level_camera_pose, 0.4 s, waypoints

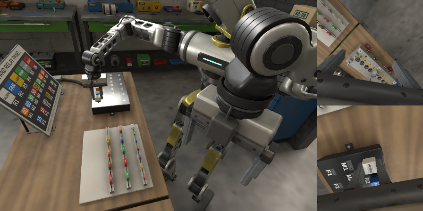R -271 557 745, 0 100 -1, -96 0 -27, 27. L 123 266 198, 0 100 0, 75 0 -66, 110. Base. Camera 634, 5 62 78, 100 -8 0
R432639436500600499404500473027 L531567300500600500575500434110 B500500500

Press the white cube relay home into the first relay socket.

R431642441500600500404500473017
